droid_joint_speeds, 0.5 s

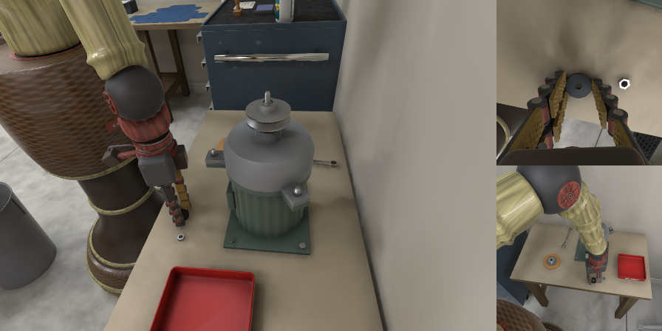R joints 12 29 46 87 1 18 -55, 526 -103 741, 0 0 -100, 68 -74 0, 33. Torso joints 254. Camera 881 -316 1191, -45 60 -66, 83 55 -6

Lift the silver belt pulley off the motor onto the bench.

[0.00, 0.00, 0.00, 0.00, 0.00, 0.00, 0.00, 0.65, 0.000]
